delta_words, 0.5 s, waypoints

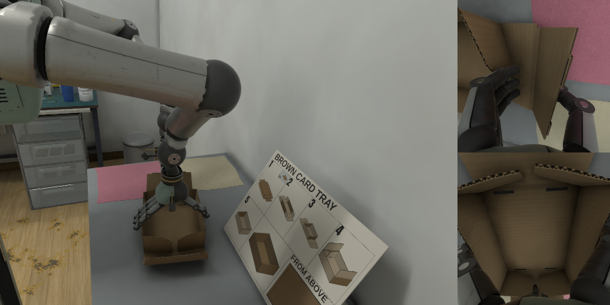R -121 628 756, 0 100 0, -97 0 -23, 126, tips 0 -103 125, 23 102 128, 0 103 128, -23 102 128. L -161 635 960, 6 97 -22, -20 23 95, 47, tips 0 33 145, 23 -31 147, 0 -31 147, -23 -31 147. Base. Camera 670, 3 45 89, 100 -8 0

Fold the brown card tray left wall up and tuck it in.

R down 5 tipright 1t500505505i500498502m500497502r500501498 L right 7 down 6 near 25 tipaway 0 close 1t500500500i500499500m500499500r500499500 B500500500
